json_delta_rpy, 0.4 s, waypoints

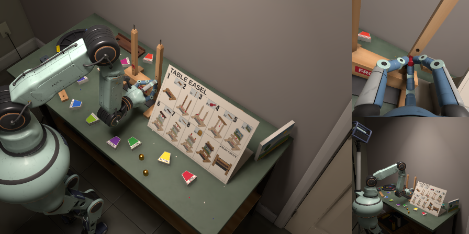R 511 -141 116, 99 2 -12, 1 -100 -1, 9, tips 0 -12 146, 12 7 146, -11 7 146. Base. Camera -184 -900 1304, 43 39 -81, 67 -75 0

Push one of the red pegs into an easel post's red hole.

{"arm": {"position": {"x": 2.9, "y": 0.2, "z": -0.3}, "rotation": {"roll": 0.0, "pitch": 0.1, "yaw": 0.0}, "grip": 0.00, "thumb": {"thumb_x": 0.0, "thumb_y": 13.2, "thumb_z": -6.8}, "index": {"index_x": -18.9, "index_y": -9.5, "index_z": -12.0}, "middle": {"middle_x": 19.1, "middle_y": -8.0, "middle_z": -12.2}}, "base": {"forward": 0.3, "left": 0.1, "turn_left": 0.0}}
